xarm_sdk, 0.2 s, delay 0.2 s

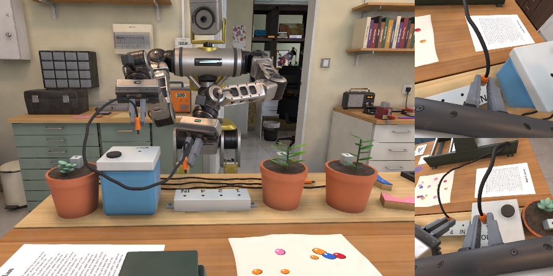R 619 -195 1071, 71 11 -70, 15 -99 0, 12. L 649 -69 974, 64 -33 -69, -45 -89 0, 12. Base. Camera 1290 -36 1206, -96 3 -26, 3 100 1
right.set_servo_cartesian([618.5, -195.1, 1071.0, 179.8, -45.7, 9.0])
right.set_gripper_position(96)
left.set_servo_cartesian([648.9, -68.9, 974.1, 179.9, -46.2, -26.9])
left.set_gripper_position(95)
base.move(0.0, 0.0, 0.0)

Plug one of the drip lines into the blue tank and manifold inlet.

right.set_servo_cartesian([619.2, -192.9, 1042.9, 180.2, -47.7, 10.8])
right.set_gripper_position(2)
left.set_servo_cartesian([648.0, -70.8, 928.9, 179.5, -48.0, -29.0])
left.set_gripper_position(4)
base.move(0.1, 0.0, 0.0)
